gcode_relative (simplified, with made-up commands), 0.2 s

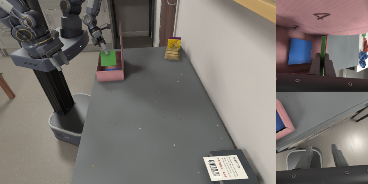R 329 -286 183, 35 0 -94, 1 -100 0, 44. L 435 -39 136, 63 -42 -65, 29 -65 70, 8. Base. Camera 929 -829 629, -27 70 -66, 94 34 -3

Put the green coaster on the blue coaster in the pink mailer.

T2 G91 G1 X3.2 Y-1.1 Z-24.9 A0.0 B0.0 C0.0 S0.0
